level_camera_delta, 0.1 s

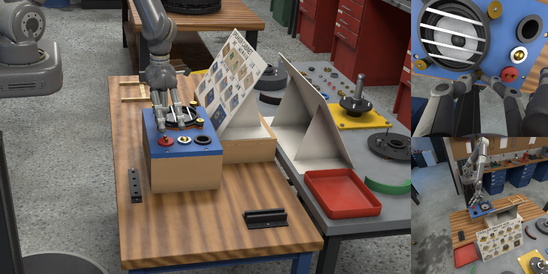R -111 698 1448, 2 100 -4, 36 -4 -93, 6, tips 0 -17 176, 30 124 157, 0 13 177, -30 125 157. Base. Camera 1694, 2 47 88, 100 -5 0

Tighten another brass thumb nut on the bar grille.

R499506501500558501508t500501500i500500501m500507504r500500500 B500500500
